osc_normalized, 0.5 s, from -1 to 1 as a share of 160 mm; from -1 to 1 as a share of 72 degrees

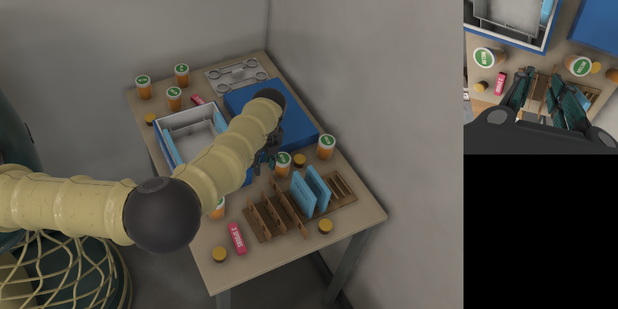R 726 -352 162, -1 0 -100, 99 -10 -1, 34. Base. Camera 278 -939 1161, 31 52 -79, 86 -51 0

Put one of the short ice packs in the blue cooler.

[0.418, -0.497, -0.016, 0.002, -0.001, 0.007, 0.40, 0.000, 0.000, 0.000]
